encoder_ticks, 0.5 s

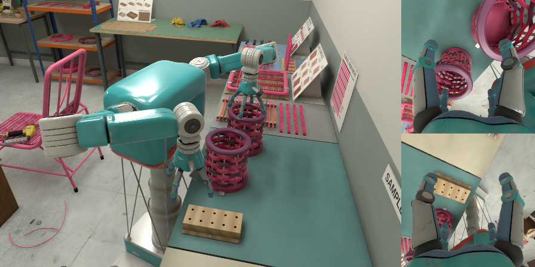R joints 122 95 -102 123 -64 88 54, 348 -349 281, 1 0 -100, -99 10 -1, 126, tips 0 -73 123, 73 0 123, 0 73 123, -73 0 123. L joints 93 58 -55 124 -67 101 4, 327 161 283, 0 -1 -100, 5 -100 1, 126, tips 0 73 123, 72 0 123, 0 -72 123, -72 0 123. Torso joints 417. Base. Camera 679 -919 880, -39 74 -54, 88 47 2
3436,3128,884,3452,1323,3047,2659,126,0,-73,123,73,0,123,0,73,123,-73,0,123,3107,2703,1427,3463,1283,3196,2091,126,0,73,123,72,0,123,0,-72,123,-72,0,123,417,0,0,2048

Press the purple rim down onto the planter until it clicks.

3437,3128,884,3452,1323,3047,2660,126,0,-73,123,73,0,123,0,73,123,-73,0,123,3030,2956,1458,3463,1309,3212,1838,126,0,72,123,72,0,123,0,-72,123,-72,0,123,417,0,0,2048
